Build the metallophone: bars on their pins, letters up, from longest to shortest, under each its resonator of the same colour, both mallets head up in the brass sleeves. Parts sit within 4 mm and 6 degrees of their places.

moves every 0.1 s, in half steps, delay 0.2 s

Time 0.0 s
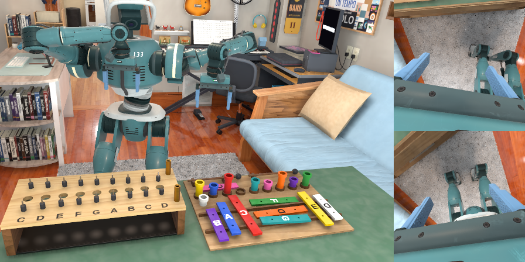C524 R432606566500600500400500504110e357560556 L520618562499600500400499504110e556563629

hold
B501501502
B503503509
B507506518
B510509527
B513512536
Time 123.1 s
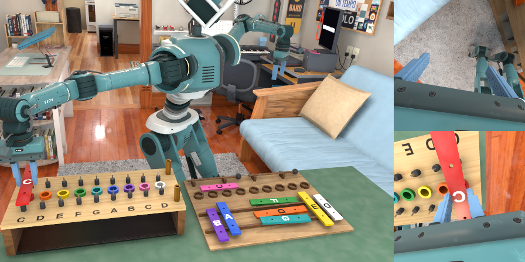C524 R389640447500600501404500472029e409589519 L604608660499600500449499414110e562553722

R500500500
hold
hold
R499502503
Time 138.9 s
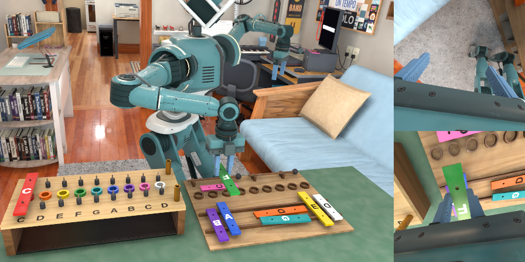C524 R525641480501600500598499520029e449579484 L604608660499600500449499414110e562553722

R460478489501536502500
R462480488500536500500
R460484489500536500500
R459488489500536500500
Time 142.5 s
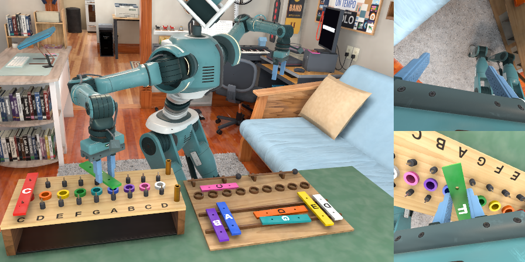C524 R439636453500600500429500430029e408593521 L604608660499600500449499414110e562553722

hold
hold
R482502494500516500500
R463502490500530500500
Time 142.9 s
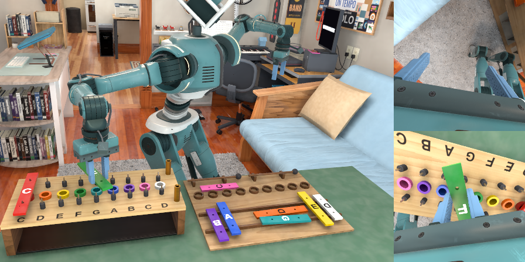C524 R437636453499600500424499434029e408592521 L604608660499600500449499414110e562553722

R460502489500532500500e503516501
R465502489500530500500e514552496
R467506488500528500500e530584489
R467510490500528500500e542590482
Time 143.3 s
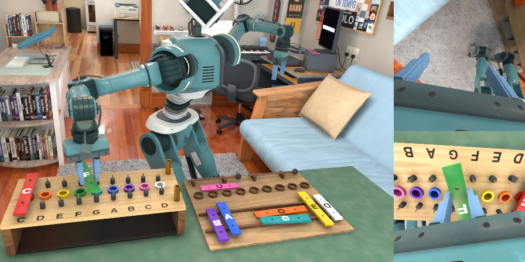C524 R429637450500600500411500454029e409598521 L604608660499600500449499414110e562553722

R475514493501528502500e541570483
R485518495501522502500e531548487
R494514496501512502500e523532492
R499506498500504500500
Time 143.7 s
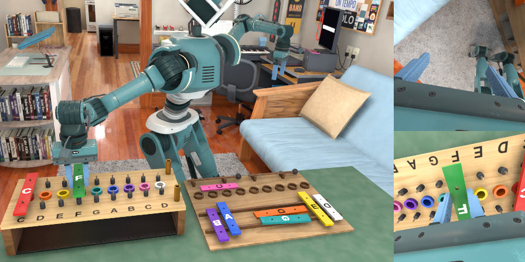C524 R423639448500600500404500472029e417613518 L604608660499600500449499414110e562553722

R500500500
hold
hold
hold
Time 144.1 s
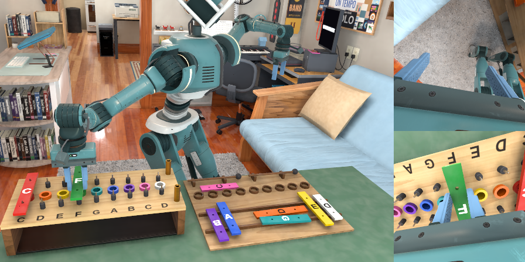C524 R423640448500600500403500474029e419615518 L604608660499600500449499414110e562553722

hold
hold
hold
R500498500
R500496500
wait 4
R498502501503500501500
hold
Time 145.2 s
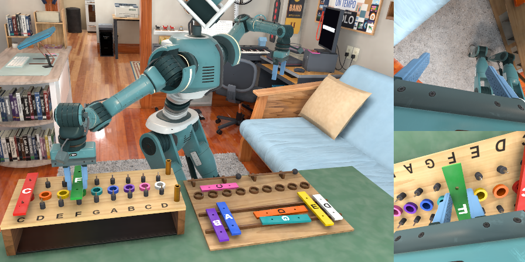C524 R423640448500600500403500474029e419615518 L604608660499600500449499414110e562553722

hold
hold
R500498500
R500496500
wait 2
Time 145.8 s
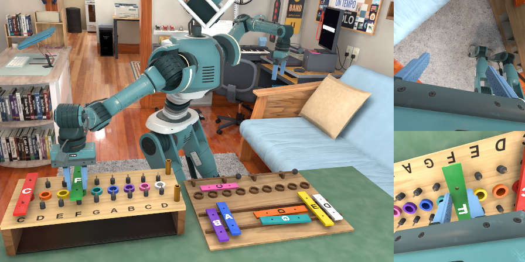C524 R423640448499600501403499474029e419614517 L604608660499600500449499414110e562553722

hold
R500504500502500499500
R501510502504500500500
R502516504
R503518503501502502500
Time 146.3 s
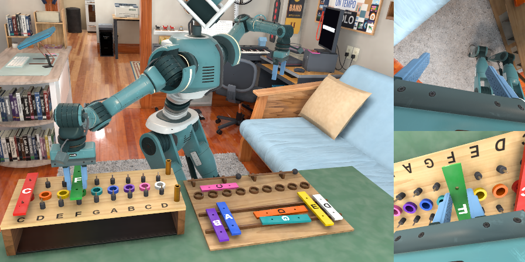C524 R423641448499600502403500474029e419614517 L604608660499600500449499414110e562553722

R503520503e506514504
R501518502
R500512500
hold
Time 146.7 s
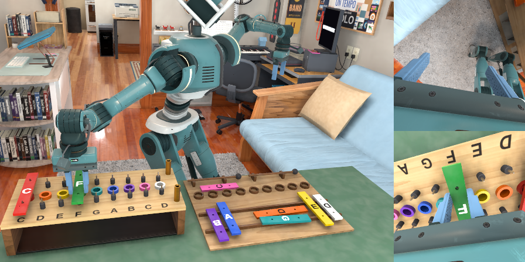C524 R424645449499600503403499475029e419617518 L604608660499600500449499414110e562553722

hold
hold
R500500500500500500510
R500500500500500500507
hold
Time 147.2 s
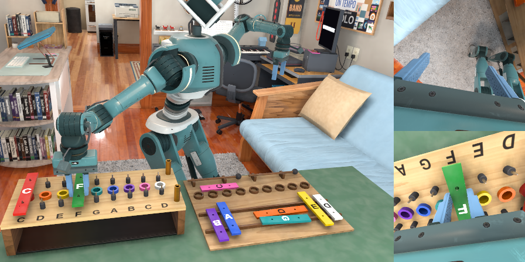C524 R423646449499600503403499475029e419617518 L604608660499600500449499414110e562553722

hold
hold
hold
R498476501500498500500
R497464499
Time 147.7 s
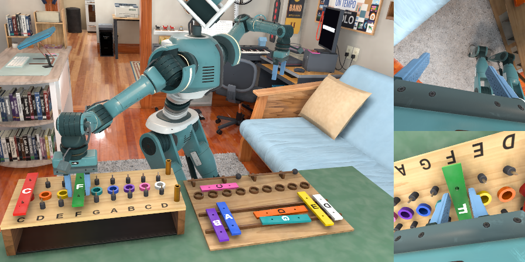C524 R423646449499600503403499475036e419617518 L604608660499600500449499414110e562553722

R499478498
hold
hold
hold
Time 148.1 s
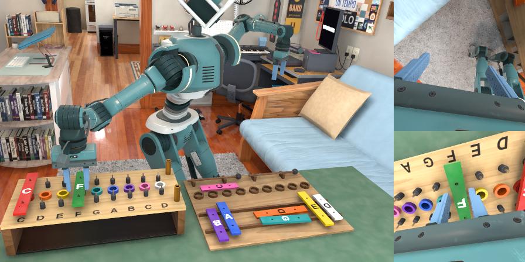C524 R423641449499600503403499474036e419615517 L604608660499600500449499414110e562553722

R498480501500482500504e487476499
R500464500500468500500e478460500
R512468502499468498500e485470500
R523482503499474498500e489478500
R537492506500472500500e484472504
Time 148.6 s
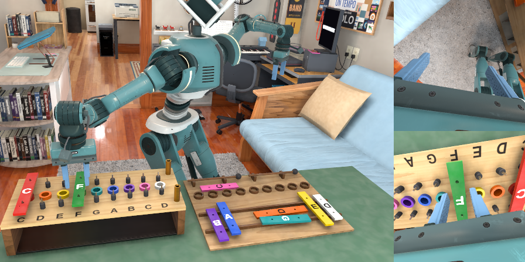C524 R424636449498600502409499460040e416609517 L604608660499600500449499414110e562553722

R549496508500466500500e484466503
R553498508500462500500e487464499
R553498506500464500497e488462498
R553496506501464497500e491454493
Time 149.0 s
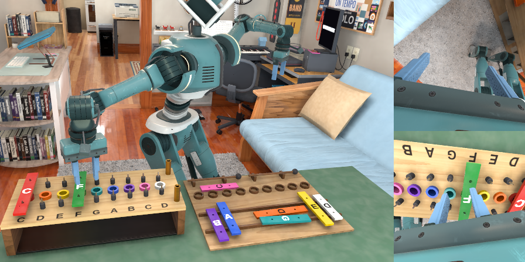C524 R433635450498600502421500439040e413602518 L604608660499600500449499414110e562553722

R551496507501464497500e494458492
R553498506499464498500e496456491
R553498508499462498500e501458487
R553498508500462500500
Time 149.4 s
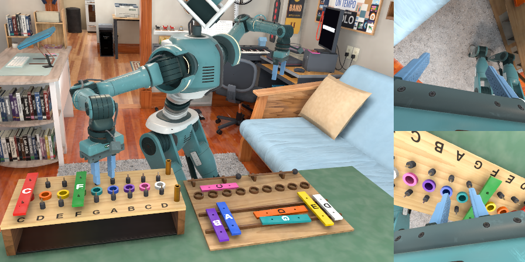C524 R444634452498600502441500419037e411592516 L604608660499600500449499414110e562553722

R553498506500464500500
R553498506499464498500
R553498508501464497500
R553498508502464499500
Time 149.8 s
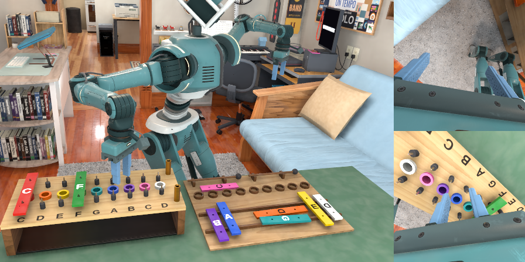C524 R456634453498600501467501406037e413588512 L604608660499600500449499414110e562553722

R553498506500464500500
R553498506500462500500
R553500508500462500500e520502476
R553500508499464498500
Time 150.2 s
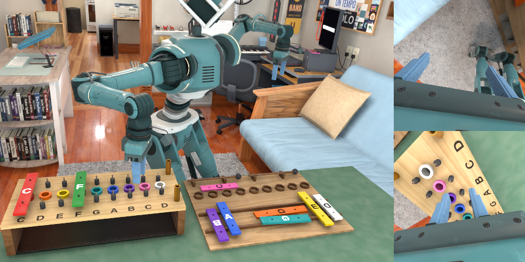C524 R468634455498600501495501400037e417586507 L604608660499600500449499414110e562553722

R553498506499464498500
R553498508502464499500
R553498508502464499500
R553500506499464498500
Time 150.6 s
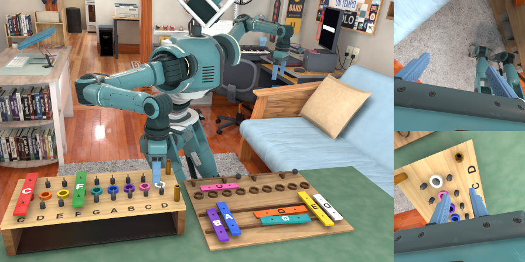C524 R480634457498600501524501403037e422585501 L604608660499600500449499414110e562553722

R553500506499464498500
R553500508500462500500
R553500508500464500500
R553500506499464498500
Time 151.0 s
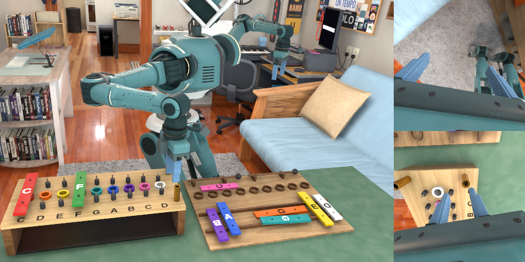C524 R492634458498600501550502413037e429583495 L604608660499600500449499414110e562553722

R551502507499464498500
R549510508500464500500
R548520506500464500500
R545526505502464499500
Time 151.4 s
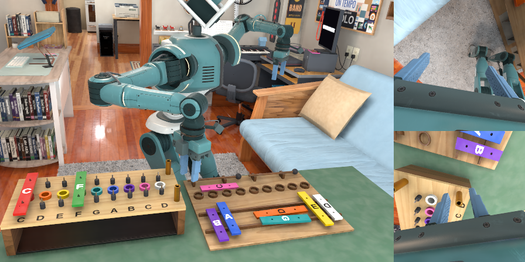C524 R504634460498600500572501431037e437581490 L604608660499600500449499414110e562553722

R544532505502462499500
R542534506499462498500
R539536505499464498500
R536536504499464498500
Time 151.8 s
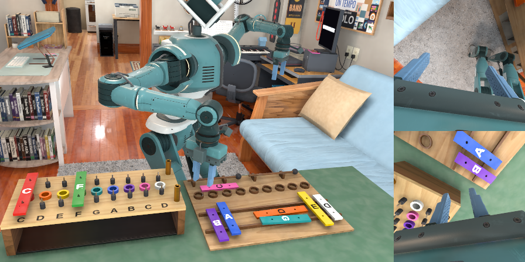C524 R514641461498600501589502455037e445580486 L604608660499600500449499414110e562553722

R536538504499464498500
R536538504500464500500
R536540504500464500500
R535540505499464498500e537498489
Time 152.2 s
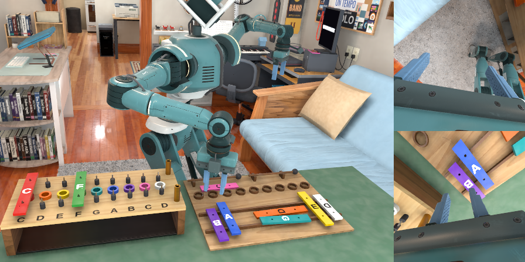C524 R522649463499600500598501481037e453581483 L604608660499600500449499414110e562553722

R535538505499464498500
R532536504499466498500
R526534504500470500500
R518526501500476500500
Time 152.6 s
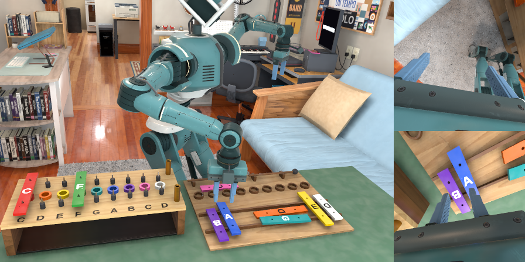C524 R530658464499600500600501510037e461581481 L604608660499600500449499414110e563552722

R510520502499484498500
R503512501499492498500
hold
hold
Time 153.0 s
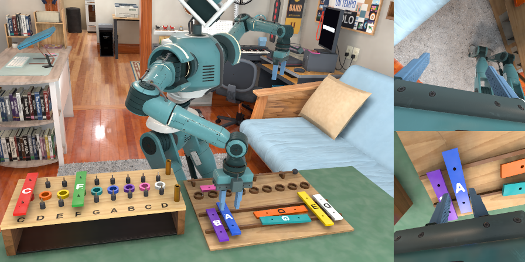C524 R533664464500600500597500525037e464583480 L604608660499600500449499414110e563552722

hold
R502510499
R502524499501502502500
R502532499
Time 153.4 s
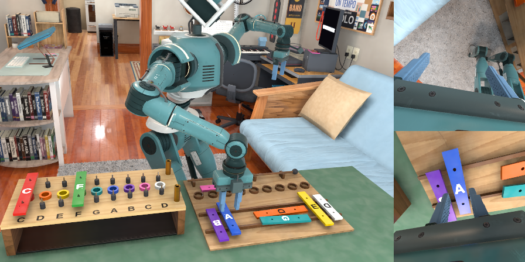C524 R534665464500600500597500526037e465583480 L604608660499600500449499414110e563552722

R502532499
R500526500
R500518500
R499510498
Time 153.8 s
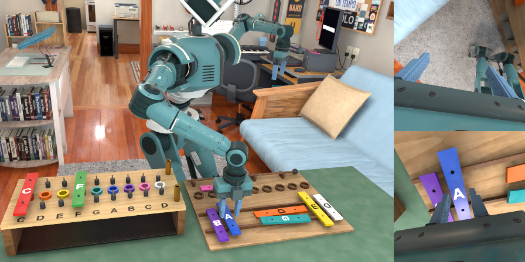C524 R534671464499600501597501525037e467585480 L604608660499600500449499414110e563552722

hold
hold
R501500502500500500484
hold
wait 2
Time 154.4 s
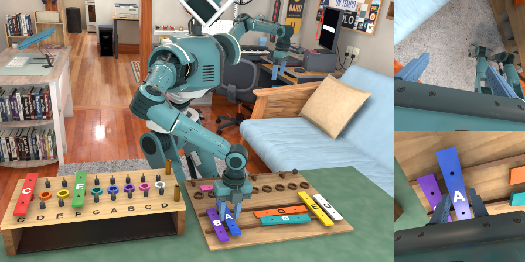C524 R534673464499600501597501525037e468585480 L604608660499600500449499414110e563552722

hold
hold
hold
hold
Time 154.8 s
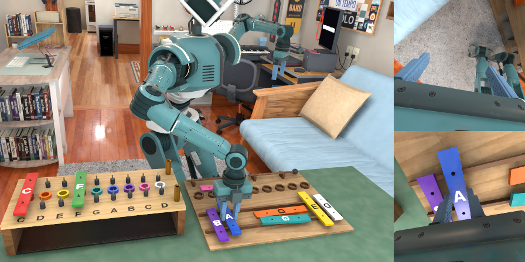C524 R534673464499600501597501525029e468585480 L604608660499600500449499414110e563552722

R497472499
R491444499
R470430500
R446424501
R433422500
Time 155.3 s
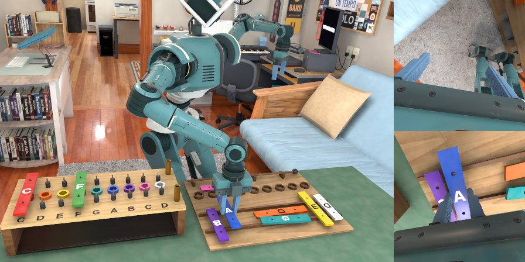C524 R531662464499600500597501525029e462583480 L604608660499600500449499414110e563552722

R430424499
R430426499
R428428498e433504531
R426434499e436510534
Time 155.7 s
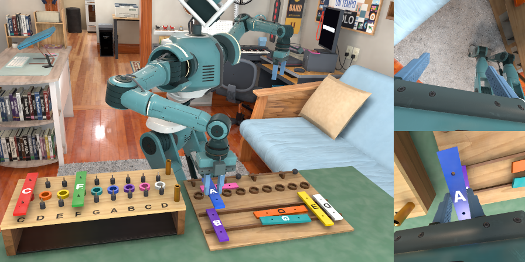C524 R516645464499600500597501525029e444580486 L604608660499600500449499414110e563552722

R419442499e438516537 Le502504499
R410464499e436520544
R402490498
R397502498501500502500
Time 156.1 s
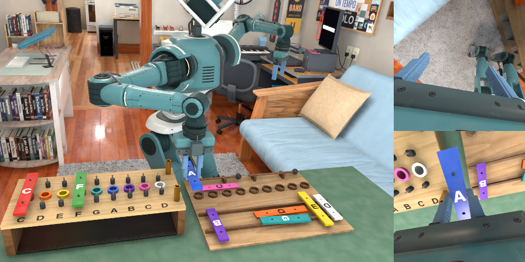C524 R498633463499600500597501525029e429583495 L604608660499600500449499414110e563553722

R397502498
R399504497
R399508497499500503500e454518561
R397512498e460520560
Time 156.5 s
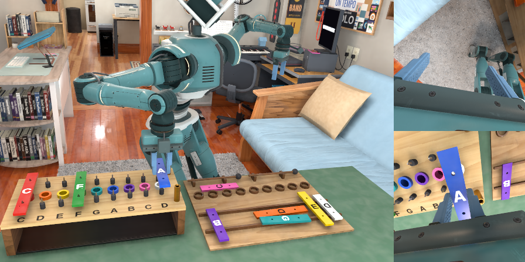C524 R475634463499600500597501525029e416587508 L604608660499600500449499414110e563553722

R400512499e464510559
R408510498e472506551
R419512498e480506541
R443518498
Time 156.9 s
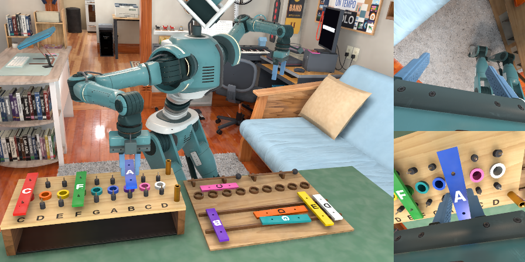C524 R453636462498600500597502525029e408590521 L604608660499600500449499414110e563554722

R467524499
R487516499
hold
hold
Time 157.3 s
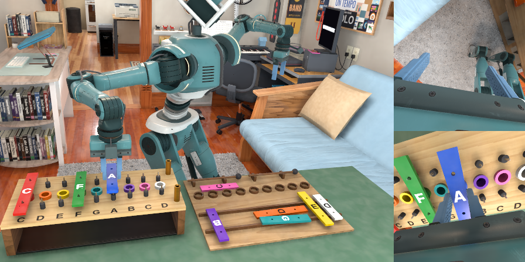C524 R444640462498600500597502525029e406591526 L604608660499600500449499414110e563553722

R503504501
R507510501500498500500
R505516502
R503520501
R500520500
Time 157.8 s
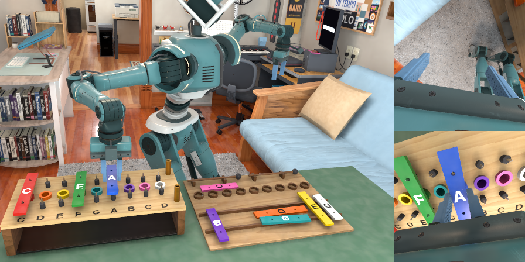C524 R445642462498600500597502526029e406591526 L604608660499600500449499414110e563553722

R500518500
R500510500
hold
hold
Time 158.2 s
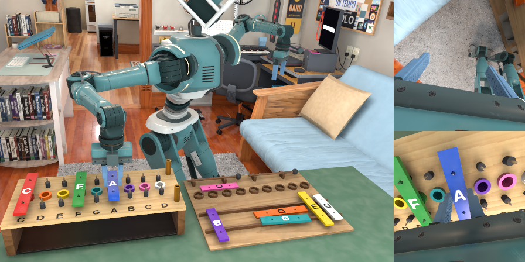C524 R445646462498600500597502526029e406591526 L604608660499600500449499414110e563553722

R500506500500500500510
R500506500500500500507
hold
hold
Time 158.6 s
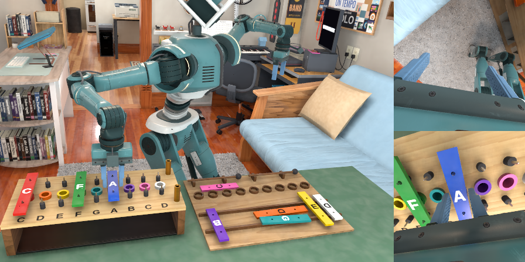C524 R445646462498600500596502526037e406591526 L604608660499600500449499414110e563553722

hold
hold
R506474499500506500500e501504497
R518452501500512500500e504500490
R551456502500520500500e513494470
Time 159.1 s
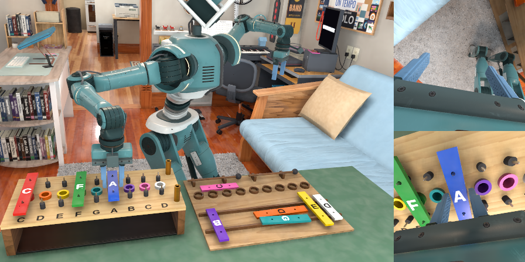C524 R445644462498600500597502524036e406591526 L604608660499600500449499414110e563554722

R583472502500530500504e524496453
R598480502500534500500e533496440
R601482503500534500500e535490439
R601482503500534500500e541484437
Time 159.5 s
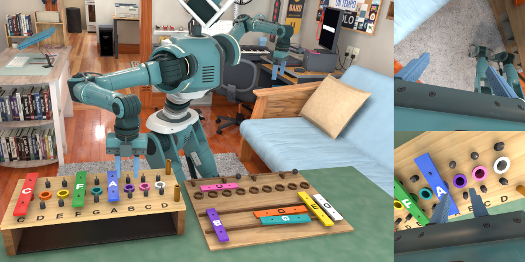C524 R461637462498600500600502504040e410590517 L604608660499600500449499414110e563553722

R601486503500534500500e547484437
R601492503500534500500e557482435
R602496500499534498500e562480437
R600502501499534498500
